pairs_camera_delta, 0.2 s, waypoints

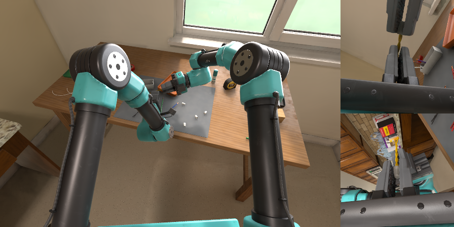R -28 -119 823, -95 32 2, 24 67 71, 11. L -71 -91 818, 13 -91 39, 16 40 90, 4. Camera 696, 0 -66 -75

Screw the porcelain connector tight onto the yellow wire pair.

R: position x=+0 y=+0 z=+0 rotation rx=-12.5 ry=+4.2 rz=+0.3 grip=-11 | L: position x=+1 y=+0 z=+1 rotation rx=+2.5 ry=-0.8 rz=+0.1 grip=-4
